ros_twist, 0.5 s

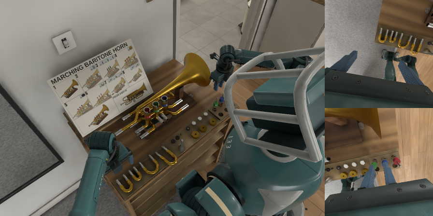R 437 -307 150, 4 0 -100, 1 -100 0, 24. L 349 328 247, 1 -1 -100, 0 -100 1, 110. Base. Camera -20 396 1037, 48 -37 -80, -64 -77 -3

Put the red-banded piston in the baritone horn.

right_twist: {linear: {x: -0.049, y: -0.113, z: -0.023}, angular: {x: 0.00, y: 0.05, z: 0.00}}
right_gripper: {position: 0.024}
left_twist: {linear: {x: 0.000, y: 0.000, z: 0.000}, angular: {x: 0.00, y: 0.00, z: 0.00}}
left_gripper: {position: 0.110}
cmd_vel: {linear: {x: 0.000, y: 0.000}, angular: {z: 0.000}}
